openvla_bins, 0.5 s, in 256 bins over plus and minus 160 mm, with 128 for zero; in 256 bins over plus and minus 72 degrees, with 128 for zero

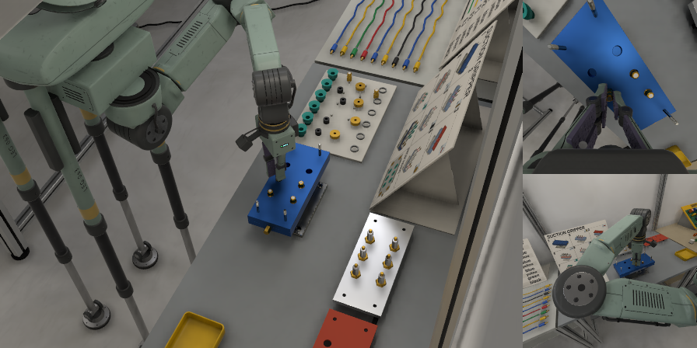R 37 -8 1437, 7 65 75, 43 66 -61, 9. Base. Camera 2029, -8 -65 -75

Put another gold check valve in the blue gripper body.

129 134 135 128 128 128 0 128 128 128
